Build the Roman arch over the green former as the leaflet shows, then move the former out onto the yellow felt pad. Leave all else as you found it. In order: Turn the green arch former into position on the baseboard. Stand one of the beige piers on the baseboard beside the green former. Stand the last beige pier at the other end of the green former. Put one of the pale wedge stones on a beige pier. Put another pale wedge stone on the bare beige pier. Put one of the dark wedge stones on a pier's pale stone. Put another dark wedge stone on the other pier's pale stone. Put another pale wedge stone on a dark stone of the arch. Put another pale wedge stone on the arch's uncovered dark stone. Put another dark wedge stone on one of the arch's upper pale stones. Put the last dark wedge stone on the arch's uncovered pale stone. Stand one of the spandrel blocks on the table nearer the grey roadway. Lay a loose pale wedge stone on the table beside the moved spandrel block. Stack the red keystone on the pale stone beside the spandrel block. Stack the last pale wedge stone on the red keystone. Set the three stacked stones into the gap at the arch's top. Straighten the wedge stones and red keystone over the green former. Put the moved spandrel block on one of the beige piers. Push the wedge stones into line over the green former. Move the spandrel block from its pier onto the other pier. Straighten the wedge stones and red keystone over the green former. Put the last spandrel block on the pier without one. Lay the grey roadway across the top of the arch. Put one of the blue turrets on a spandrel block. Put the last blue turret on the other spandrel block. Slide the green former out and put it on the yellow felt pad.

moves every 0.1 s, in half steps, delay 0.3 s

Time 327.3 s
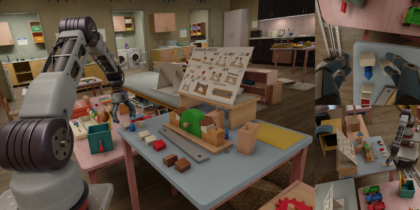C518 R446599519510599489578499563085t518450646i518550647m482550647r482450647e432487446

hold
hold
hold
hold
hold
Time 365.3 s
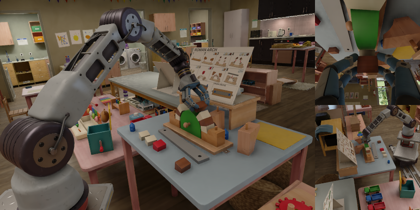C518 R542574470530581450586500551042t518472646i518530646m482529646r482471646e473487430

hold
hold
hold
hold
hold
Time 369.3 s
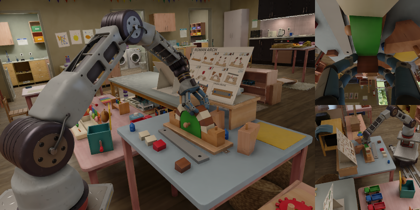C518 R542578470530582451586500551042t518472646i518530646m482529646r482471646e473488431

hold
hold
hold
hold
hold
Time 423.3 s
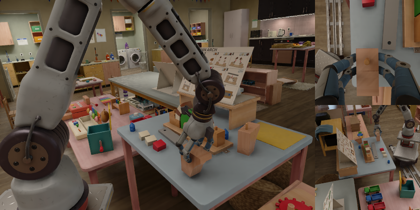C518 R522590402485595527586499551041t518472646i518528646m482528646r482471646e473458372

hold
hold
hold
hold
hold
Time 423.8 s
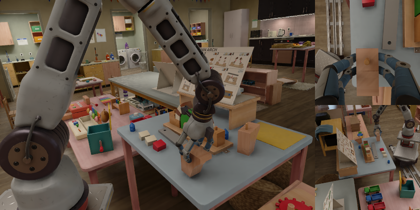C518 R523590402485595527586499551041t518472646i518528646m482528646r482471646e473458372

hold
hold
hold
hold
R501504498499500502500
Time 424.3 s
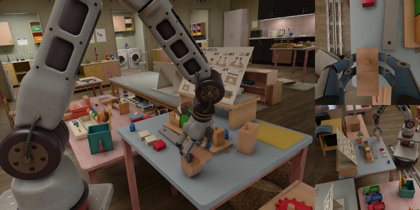C518 R523590402485595527586499551041t518472646i518528646m482528646r482471646e473458372

R501510498499500504500
R501514498
R500512500
R500504500
R500496500
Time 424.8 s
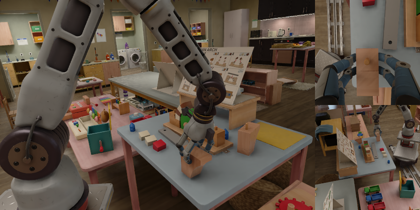C518 R523592402484595527586501551041t518472646i518528646m482528646r482471646e475459373

R500498500
R500502500
R500504500
hold
hold
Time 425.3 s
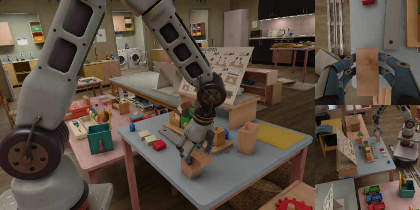C518 R523593402483595527586501551041t518472646i518528646m482528646r482471646e475460373

hold
hold
hold
hold
hold
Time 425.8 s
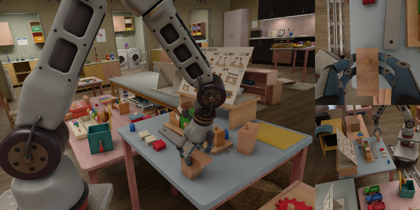C518 R523593402484595527586501551041t518472646i518528646m482528646r482471646e476460373

hold
hold
hold
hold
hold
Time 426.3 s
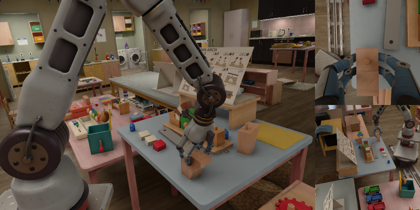C518 R523593402484595527586501551041t518472646i518528646m482528646r482471646e475460373

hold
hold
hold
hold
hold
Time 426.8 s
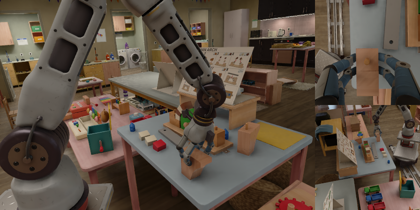C518 R523593402484595527586501551041t518472646i518528646m482528646r482471646e475460373

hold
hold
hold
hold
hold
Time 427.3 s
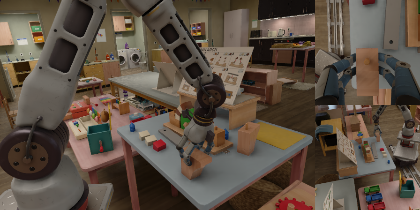C518 R523593402484595527586501551041t518472646i518528646m482528646r482471646e475460373

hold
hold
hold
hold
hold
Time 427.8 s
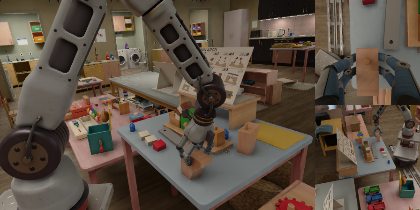C518 R523593402484595527586501551041t518472646i518528646m482528646r482471646e476460373

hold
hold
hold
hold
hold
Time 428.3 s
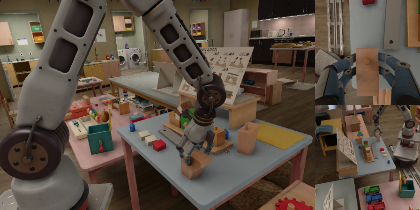C518 R523593402484595527586501551041t518472646i518528646m482528646r482471646e475460373

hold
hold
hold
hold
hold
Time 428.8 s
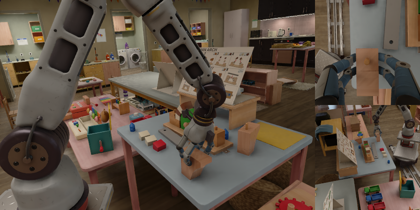C518 R523593402484595527586501551041t518472646i518528646m482528646r482471646e475460373

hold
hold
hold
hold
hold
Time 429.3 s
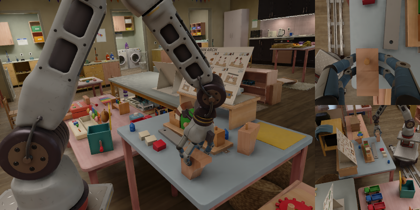C518 R523593402484595527586501551041t518472646i518528646m482528646r482471646e475460373

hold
Rt500522493i500469489m500469489r500531489
Rt500508498i500489497m500489497r500511497
Rt500499500i500500501m500500501r500500501
R500502500i500501500m500501500r500499500
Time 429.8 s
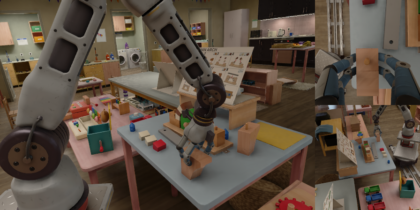C518 R523593402484595527586501551041t518471646i518529646m482528646r482471646e475460373

hold
Rt500500499r500500499
Rt500498500i500502500m500502500r500498500
Rt500493500i500508500m500508500r500494500
R500500500t500489500i500512500m500512500r500490500
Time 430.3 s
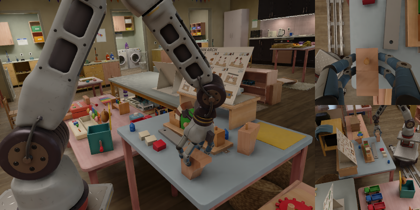C518 R523593402484595527586501551046t518469646i518531647m482531646r482468646e476460373

R500494500t500492500i500509500m500509500
R499474502498500499500r500495500
R495456509496500499500
R478448537494502498500
R461454567491504495500
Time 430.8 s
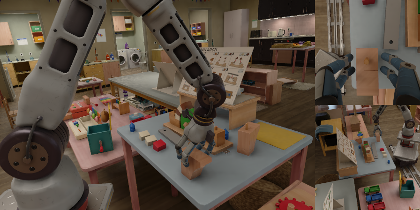C518 R523592402484595526586501551067t518459646i518541647m482541647r482459646e474459373

R447472591489504495500
R443492598489504495500
R442508602489506495500
R440514601489506495500
R442518602489506495500
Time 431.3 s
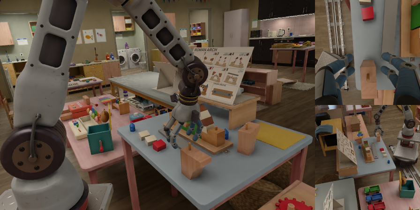C518 R513583419488597519588501548067t518459646i518542647m482541647r482459646e461454379

R442518602492504493500
R442520602492504493500
R441522599489506495500
R444524596489506495500
R448526589491506495500
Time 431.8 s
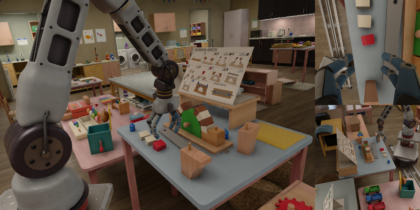C518 R497587445494599510590501544067t518458646i518542647m482541647r482459646e455455394

R459532573494504494500
R469536555495504496500
R482536532497502497500
R492530514
R497520503
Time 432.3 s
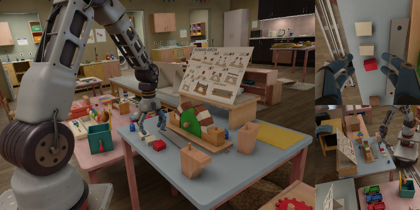C518 R485595465499600502592500540067t518458646i518542647m482541647r482459646e453462410

R500510500
hold
hold
hold
hold
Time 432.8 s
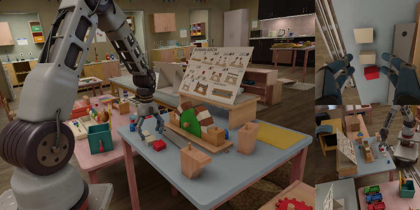C518 R484599467500600501592499540067t518458646i518542647m482541647r482459646e454464414

hold
hold
hold
hold
hold
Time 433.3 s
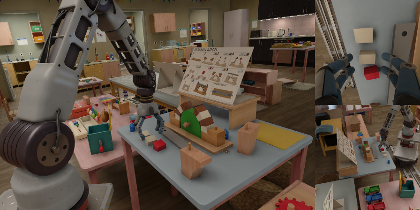C518 R484599467500600501592499540067t518458646i518542647m482541647r482459646e454464414

hold
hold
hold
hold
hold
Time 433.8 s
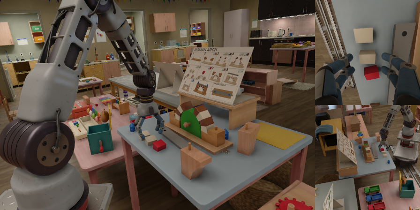C518 R484599467500600501592499540067t518458646i518542647m482541647r482459646e454464414

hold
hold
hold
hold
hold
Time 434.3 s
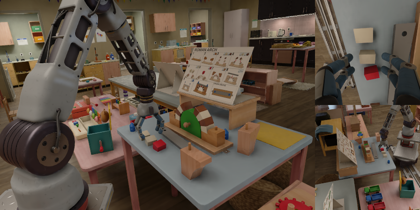C518 R484599467500600501592499540067t518458646i518542647m482541647r482459646e454464414

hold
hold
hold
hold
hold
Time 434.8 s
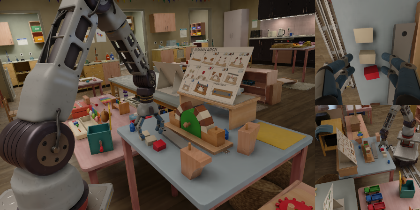C518 R484599467500600501592499540067t518458646i518542647m482541647r482459646e454464414

R500514500498502499500t500503500i500497500m500497500r500503500
R500526500t500505500i500495500m500495500r500505500
R500536500i500495500m500495500r500505500
R500534500t500505500i500495500m500495500r500505500
R500530500t500504500i500495500m500495500r500505500
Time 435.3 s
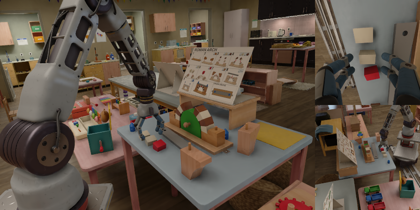C518 R484602467500600500592500539063t518461646i518539647m482539647r482461646e454465416

R500522500t500504500i500495500m500495500r500505500
R500514500t500504500i500495500m500495500r500505500
R500510500t500504500i500495500m500495500r500505500
Rt500504500i500495500m500495500r500505500
Rt500499500i500495500m500499500r500499500
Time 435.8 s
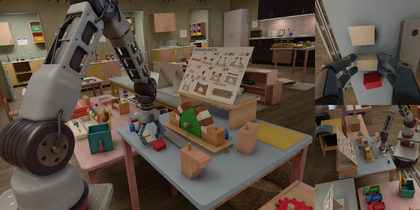C518 R484609467500600500592500539048t518468646i518532647m482532647r482469646e457469420

R500502500t500504500i500493499m500493499r500507499
Rt500510498i500486496m500485496r500515496
Rt500515496i500480494m500479494r500522494
R500498500
R500482500
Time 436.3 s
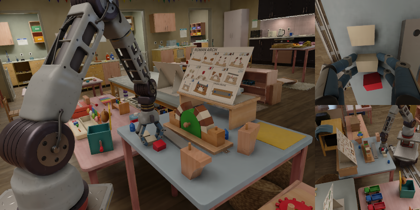C518 R484609467500600500592500539043t518470646i518529647m482529647r482470646e457469420

R501462498
R508442486500498500500
R518436468
R534456441500496500500
R547484420500494500500
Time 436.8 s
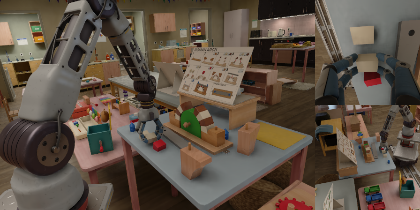C518 R485602466500600500592500539042t518470646i518529647m482529646r482471646e455465415

R553504407500492500500
R555508408500492500500
R555512408500492500500
R555512408500494500500
R551512409498494499500
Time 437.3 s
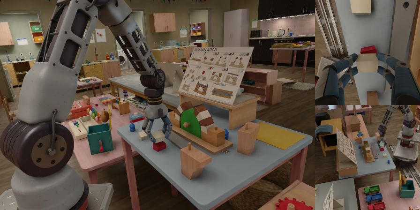C518 R496598447500600501590499544042t518471646i518529647m482529646r482471646e459460403

R548510416498494499500
R540510429498494499500
R533512445500496500500
R521516467
R508520486498498499500
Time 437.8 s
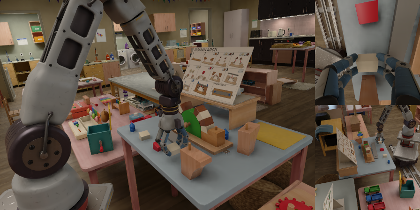C518 R510601423500600501587500550042t518471646i518529647m482529646r482471646e466460393

R501516496
R500508500
hold
hold
R500500500
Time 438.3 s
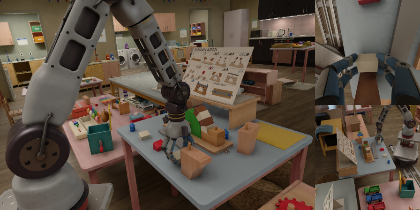C518 R512604420500600500586500551042t518471646i518529647m482529646r482471646e470461392

hold
hold
hold
hold
hold
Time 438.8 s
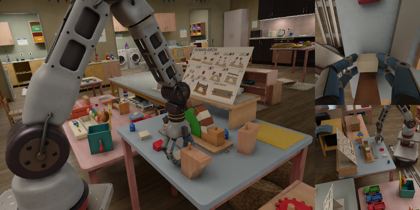C518 R512604420500600500586500551042t518471646i518529647m482529646r482471646e470461393

hold
hold
hold
hold
hold
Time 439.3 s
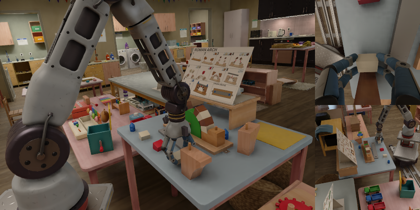C518 R512604420500600500586500551042t518471646i518529647m482529646r482471646e470461393

R500510500501502498500
R502518501501504498500
R500522500
R500518500
R500514500
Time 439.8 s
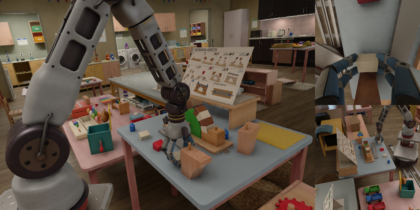C518 R512606420501600500587499550042t518471646i518529647m482529646r482471646e471462393

R500508500
hold
hold
hold
hold
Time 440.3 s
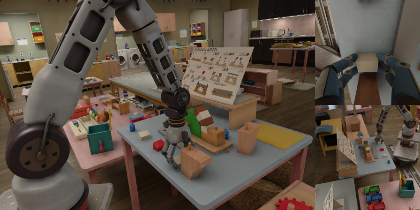C518 R512609420501600500587499549042t518471646i518529647m482529646r482471646e473464395

hold
hold
hold
hold
hold
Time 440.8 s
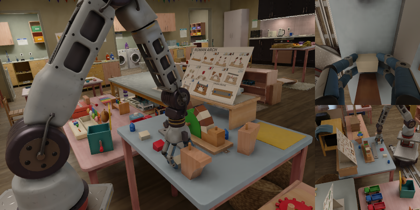C518 R512609420501600500587499549042t518471646i518529647m482529646r482471646e473464395

hold
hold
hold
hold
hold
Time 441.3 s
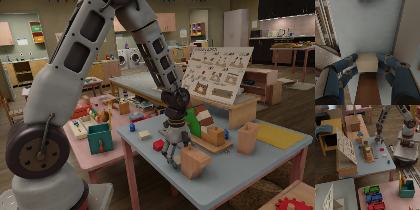C518 R512609420501600500587499549042t518471646i518529647m482529646r482471646e473464395

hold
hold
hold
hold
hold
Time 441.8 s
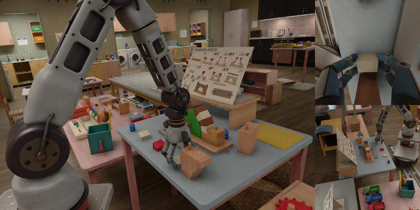C518 R512609420501600500587499549042t518471646i518529647m482529646r482471646e473464395

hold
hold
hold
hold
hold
